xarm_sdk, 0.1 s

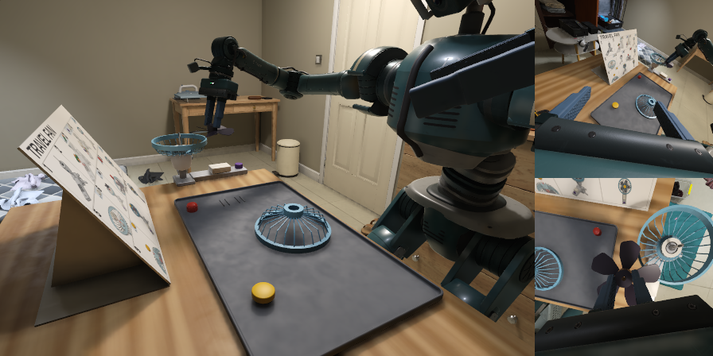R 483 -379 202, 25 16 -96, 51 -86 -1, 28. L 412 286 348, 51 -74 -44, -79 -60 9, 110. Base. Camera 632 473 362, -33 -87 -36, -94 35 2
right.set_servo_cartesian([483.1, -379.0, 201.8, -179.5, -17.2, 30.4])
right.set_gripper_position(215)
left.set_servo_cartesian([411.9, 285.7, 348.0, 168.6, -63.5, -42.6])
left.set_gripper_position(850)
base.move(0.0, 0.0, 0.0)

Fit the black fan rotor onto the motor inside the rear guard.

right.set_servo_cartesian([520.4, -415.0, 214.4, -180.0, -17.3, 22.8])
right.set_gripper_position(177)
left.set_servo_cartesian([412.0, 285.4, 347.8, 168.6, -63.5, -42.6])
base.move(-0.1, 0.0, 0.0)
